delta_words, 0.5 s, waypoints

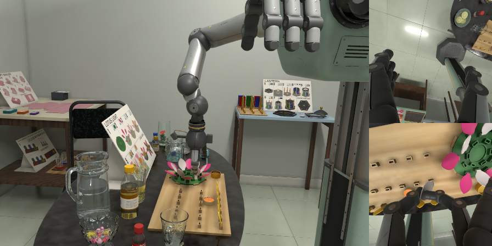R 56 418 1108, 2 100 6, 16 -6 98, 0, tips 0 -19 145, 23 101 130, 0 -6 134, -23 103 129. L 106 -19 426, 0 100 0, -13 0 99, 126, tips 0 76 145, 23 -74 147, 0 -74 147, -23 -74 147. Base. Camera 530, 1 22 98, 100 -3 0

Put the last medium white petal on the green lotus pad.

R right 1 down 19 away 91 tipaway 2 ccw 34 tipleft 1t500507497i500501499m500495497r500500500 L away 1 tipaway 0 B500500500
